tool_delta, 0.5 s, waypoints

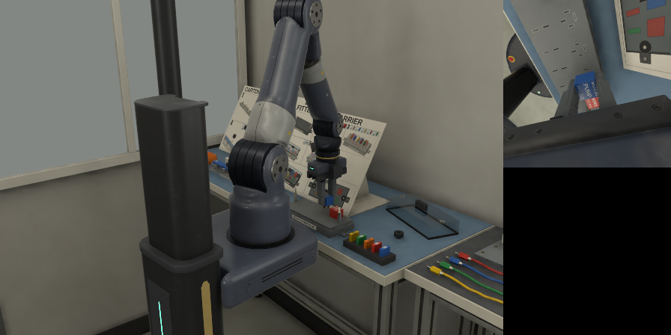R 199 565 1358, 0 100 0, 82 0 57, 27. Base. Camera 636, -1 32 95, 100 3 0

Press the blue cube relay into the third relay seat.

R500500516500500500473 B500500500
